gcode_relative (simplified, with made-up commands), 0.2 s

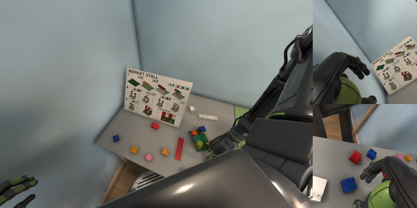R 122 -347 65, -1 1 -100, -20 98 2, 42, tips 15 18 124, 24 75 126, 7 75 125, -10 40 66, -21 39 59. L 198 302 271, 55 -54 -64, -45 46 -77, 42, tips 15 -18 124, 24 -76 126, 6 -75 125, -10 -40 66, -21 -39 59. Base. Head -19 51. Camera 91 -25 637, 60 -21 -77, -32 -95 0

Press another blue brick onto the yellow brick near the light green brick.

T1 G91 G1 X-7.4 Y3.9 Z-1.6 A-0.2 B-0.2 C13.7 S41.7
